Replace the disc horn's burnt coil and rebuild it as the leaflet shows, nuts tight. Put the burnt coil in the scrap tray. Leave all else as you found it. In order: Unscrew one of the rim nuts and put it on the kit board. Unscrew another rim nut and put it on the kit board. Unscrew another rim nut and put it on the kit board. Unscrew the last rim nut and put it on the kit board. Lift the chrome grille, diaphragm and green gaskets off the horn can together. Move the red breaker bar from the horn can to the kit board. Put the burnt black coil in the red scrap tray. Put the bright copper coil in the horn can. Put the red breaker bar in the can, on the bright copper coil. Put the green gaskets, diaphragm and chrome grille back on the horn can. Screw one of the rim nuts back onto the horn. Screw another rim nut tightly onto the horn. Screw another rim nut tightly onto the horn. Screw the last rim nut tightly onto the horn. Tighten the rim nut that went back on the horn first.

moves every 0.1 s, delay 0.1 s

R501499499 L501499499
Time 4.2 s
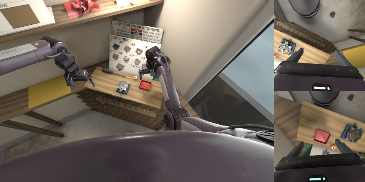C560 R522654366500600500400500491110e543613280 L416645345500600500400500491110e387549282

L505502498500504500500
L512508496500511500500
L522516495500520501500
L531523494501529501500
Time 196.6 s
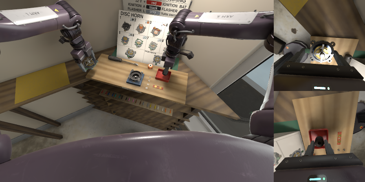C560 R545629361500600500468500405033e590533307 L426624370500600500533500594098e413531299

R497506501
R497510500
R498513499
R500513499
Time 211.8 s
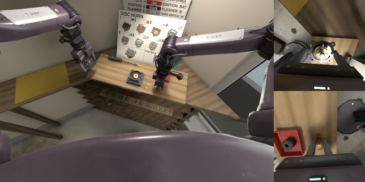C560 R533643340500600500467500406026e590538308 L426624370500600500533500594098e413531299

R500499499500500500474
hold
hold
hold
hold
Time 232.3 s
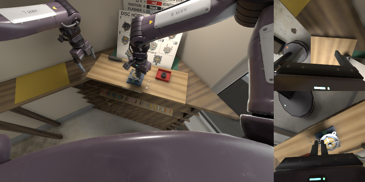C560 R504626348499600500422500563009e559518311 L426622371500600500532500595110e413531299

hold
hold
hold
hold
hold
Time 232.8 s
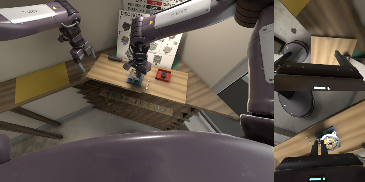C560 R504626348499600500422500563009e559518311 L426622371500600500532500595110e412531299

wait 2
R501503499
R501506499500500499500
R501507499
R500507499501500500500
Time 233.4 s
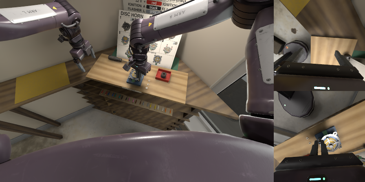C560 R504628348500600500422500563009e558519311 L426622371500600500532500595110e412531299

R500507499
R501506499
hold
hold
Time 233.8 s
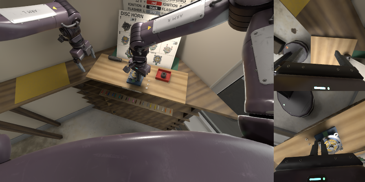C560 R504631348500600500422500563009e558520312 L426622371500600500532500595110e412531299

hold
R501501499500522500500
R501501499500544500500
R501501499500552501500
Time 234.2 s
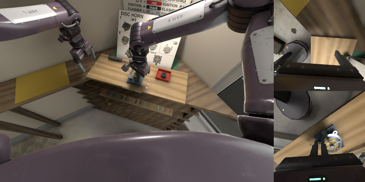C560 R504631348500600500446500584009e559523313 L426622371500600500532500595110e413531299

R501501499500553501500
R501501499500554500500
R501501499500554500500
R501501499500553500500
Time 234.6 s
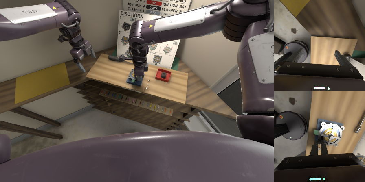C560 R504631348500600500513500599009e562528315 L426622371500600500532500595110e413531299

R501501499500553500500
R501501499500554500500e502514503
R501501499501554500500
R501501499501553500500e501512502
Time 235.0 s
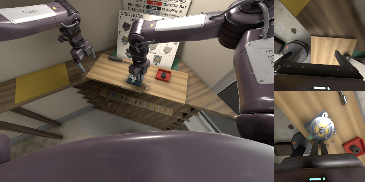C560 R504631348500600500581500559009e565534316 L426622371500600500532500595110e412531299

R501501499500553501500e498505501
R501501499500554501500e497499500
R501501499500554500500e498500500
R501501499500553500500e497503501
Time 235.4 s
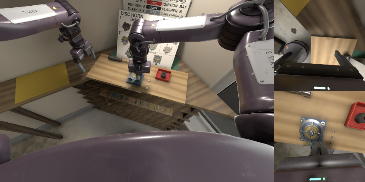C560 R504631348500600500596500473009e566536316 L426622371500600500532500595110e413531299

R501501499500553500500e497503501
R501501499500554500500e496502501
R501501499500554500500e497503501
R501501499500553500500e497502501
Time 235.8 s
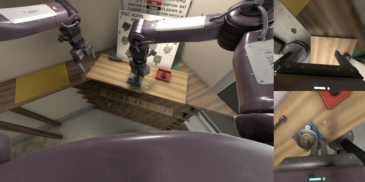C560 R504631348500600500556500417009e566536316 L426622371500600500532500595110e413531299

R501501499500553500500e497503501
R501501499500554500500e498500500
R501500499500554500500e499501500
R501500499500553500500e497503501
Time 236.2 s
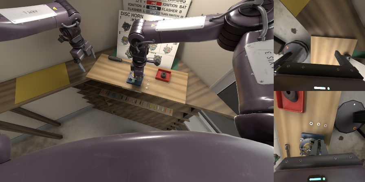C560 R504631348500600500480500402009e566536316 L426622371500600500532500595110e413531299

R501500499500553500500e497503501
R501500499501553500500e499500500
R501500499501550500510e499500500
R501500499500532500506
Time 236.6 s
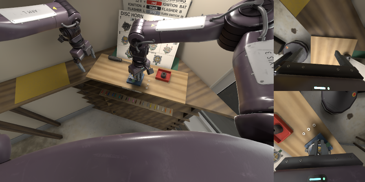C560 R504631348500600500416500446009e566536316 L426622371500600500532500595110e413531299

R501500499500513500500
hold
hold
hold
hold
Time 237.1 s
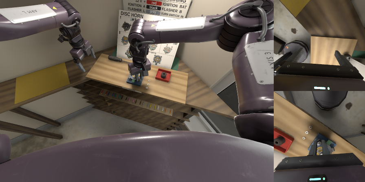C560 R504631348500600500407500464015e566537316 L426622371500600500532500595110e412531299

hold
R501500499500477500500
R501500499500455500500e494490499
R500499499500448500500
R500498499500448500500
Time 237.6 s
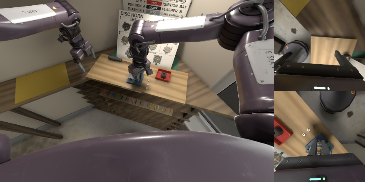C560 R504631348500600500430500428015e564533315 L426622371500600500532500595110e412531299

R501499499500447500500e491488498
R501499499500447500500
R501499499500448500500e490486497
R501499499500448500500
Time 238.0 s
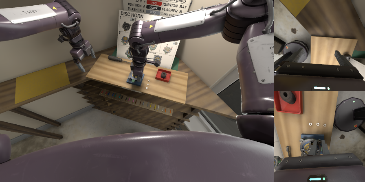C560 R504631348500600500503500400015e562527314 L426622371500600500532500595110e412531299

R501499499500447500500
R501499499500447500500e494496499
R501499499500447500500e498501500
R501500499500448500500e497503501
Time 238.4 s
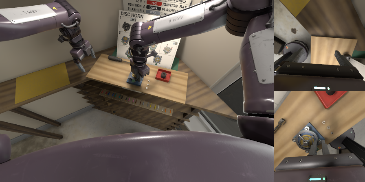C560 R504631348500600500567500426015e560524313 L426623371500600500532500595110e413531299

R501500499500448500500e499502501
R501499499500447501500e499502501
R501499498500447500500e498500500
R501499498501447500500e497501500
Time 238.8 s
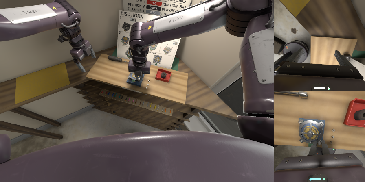C560 R504631348500600500600500506015e560524313 L426623371500600500532500595110e413531299

R500499499501447500500e499503501
R501499499500448500500
R501500499500448500500e498502501
R501499499500447500500e498503501
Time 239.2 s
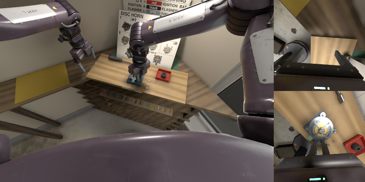C560 R504631348500600500565499576015e560523313 L426622371500600500532500595110e412531299

R501499499500447500500e498502501
R501499499500447500500e499505502
R501500499500447500500
R501500499500448500500e496500500
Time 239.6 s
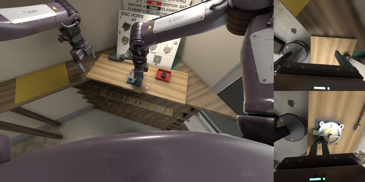C560 R504631348500600500490500600015e560523313 L426622371500600500532500595110e413531299

R500499499500448500500
R501499498500451500485
R501499498500468500500
R501499499500487500500
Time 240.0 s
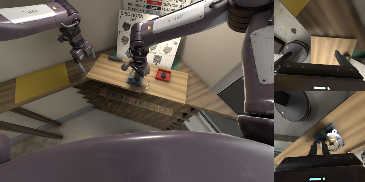C560 R504631348500600500430500571015e558520312 L426622371500600500532500595110e412531299

hold
hold
hold
hold
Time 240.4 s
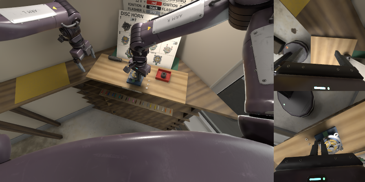C560 R504631348500600500422500563009e557520312 L426622371500600500532500595110e413531299

R500499499500522500500
R500499499500545500500
R501500499500552500500
R501500499501552501500
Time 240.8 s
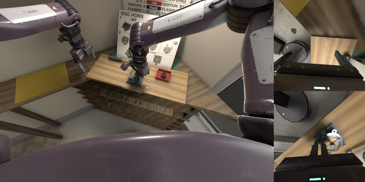C560 R504631348500600500456500590009e560524313 L426622371500600500532500595110e413531299

R501499499501553500500
R501499499500553500500
R501499499500552500500
R501500499500552500500
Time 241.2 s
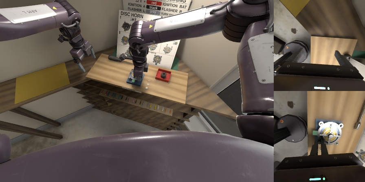C560 R504631348500600500524500597009e563529315 L426622371500600500532500595110e412531299

R501500499500553500500
R500499499501553500500
R500499499501553501500e500510502
R501499499500553501500e500501500
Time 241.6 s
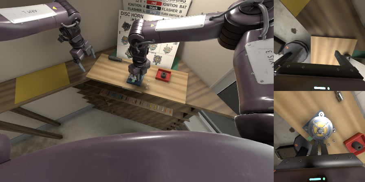C560 R504631348500600500591500541009e566536316 L426622371500600500532500595110e412531299

R501499499500552500500e498500500
R500500499500552500500e496502501
R500500499500553500500e497503501
R501499499500553500500e496502501
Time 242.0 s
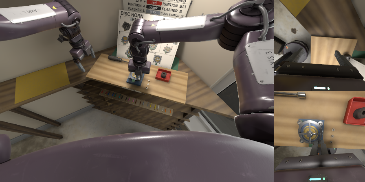C560 R504631348500600500596500473009e566536316 L426622371500600500532500595110e412531299

R501499499500553500500e497503501
R501499499500553500500e499499500
R501500499501553500500e499500500
R501500499500552500500e499500500
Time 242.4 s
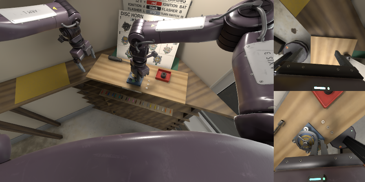C560 R504631348500600500538500408009e566536316 L426623371500600500532500595110e412531299

R500499499500552501500e498504501
R500499499500553500500e497503501
R501499499500553500500e497503501
R501500499500553500500e498500500
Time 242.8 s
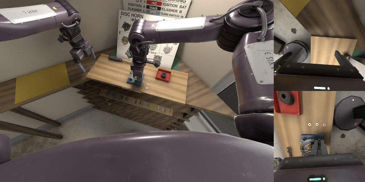C560 R504631348500600500460500408009e566537316 L426623371500600500532500595110e412531299

R501500499500553500500e498500500
R501499499500549500510e498499500
R501499499500531500506
R501499499501512500500
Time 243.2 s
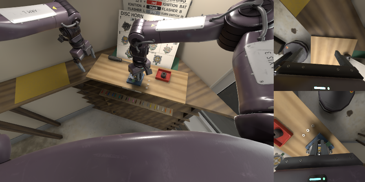C560 R504631348500600500409500459009e566536316 L426622371500600500532500595110e413531299

R500499499501503500500
hold
hold
hold
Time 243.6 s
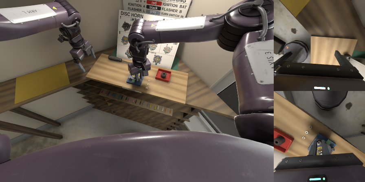C560 R504631348500600501407500464015e566536316 L426622371500600500532500595110e412531299

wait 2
R501500499500478500500
R501500499500456500500e494490499
R501499498500448500500
R501499498500447500500
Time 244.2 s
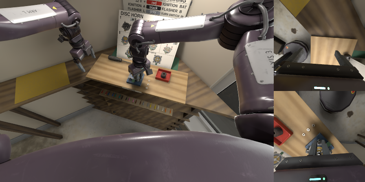C560 R504632348500600500430500429015e564533315 L426622371500600500532500595110e412531299

R501499499500447500500e490488498
R501499500500447500500
R500499499500447500500e489486497
R500499498500448500500
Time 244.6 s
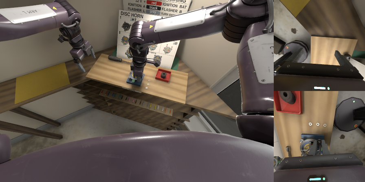C560 R504631348500600500503500400015e561527314 L426622371500600500532500595110e412531299

R501499499500448500500
R502499499500448500500e495497499
R501499499500447500500e498503501
R501500499501447500500e500504501
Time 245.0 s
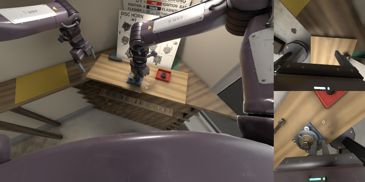C560 R504631348500600500574500433015e560524313 L426622371500600500532500595110e413531299

R501499499501447500500e499500500
R501499499500447500500e498502501
R501499499500447500500
R501500499500448500500e497500500
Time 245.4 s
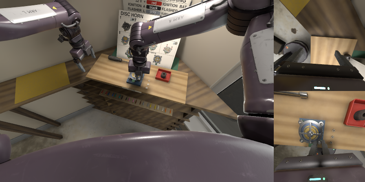C560 R504631348500600500600500497015e560524313 L426622371500600500532500595110e412531299

R500499499500448500500e500506502
R501499499500447500500e498505502
R501499499500447500500e497502501
R501500498500447500500e496502501
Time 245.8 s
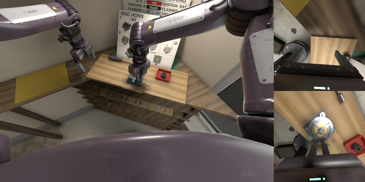C560 R504631348500600500565500576015e560524313 L426622371500600500532500595110e412531299

R501500498500448500500e498502501
R501499499500448500500e498502501
R501499499500447500500e498502501
R501499499500447500500e496500500
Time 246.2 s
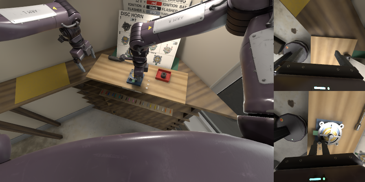C560 R504631348500600500491500600015e560524313 L426623371500600500532500595110e413531299

R501499499500447500500e497501500
R500499499500451500485
R500499499500468500500
R501499499500487500500
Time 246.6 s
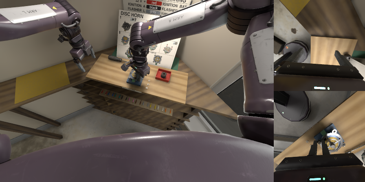C560 R504631348500600500426500567015e558521312 L426622371500600500532500595110e412531299

R501500498
hold
hold
hold
hold
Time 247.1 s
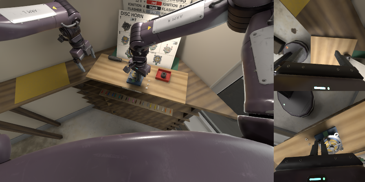C560 R504631348500600500422500563009e558521312 L426622371500600500532500595110e412531299

R501500499500522500500
R501500499500545500500
R501500499500552501500
R501500499500552501500
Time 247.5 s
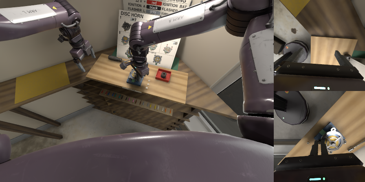C560 R504631348500600500464500593009e561526314 L426622371500600500532500595110e413531299

R501500499500553500500
R501500499500553500500
R501500499500553500500
R501500499500553500500
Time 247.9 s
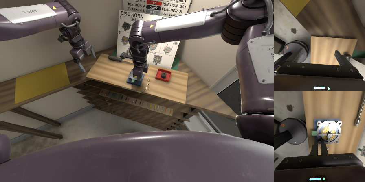C560 R504631348500600500543500590009e564532315 L426622371500600500532500595110e413531299

R501500499500553500500
R501500499500552500500e500510502
R500500499500552500500e498503501
R500500499500553500500e497503501
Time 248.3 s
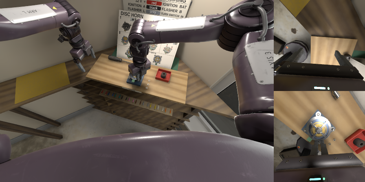C560 R504631348500600500591500542009e566536316 L426622371500600500532500595110e412531299

R500500499500553500500e498500500
R501500499500553500500
R501500499500553500500e498500500
R501500499500553500500e496496500
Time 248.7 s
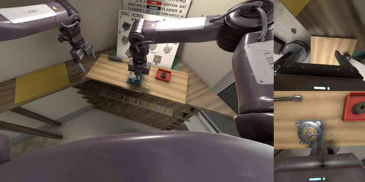C560 R504631348500600500589500454009e566536316 L426622371500600500532500595110e413531299

R501500499500552500500e495501501
R501500499500552500500e497503501
R501500499500553500500e496503501
R501500499500553500500e497499500
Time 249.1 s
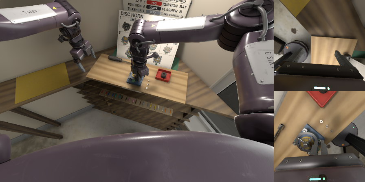C560 R504631348500600500529500404009e566536316 L426622371500600500532500595110e413531299

R501500499500552500500
R501500499500552500500e497502501
R501500499500553500500e496501501
R501500499500553500500e495501501
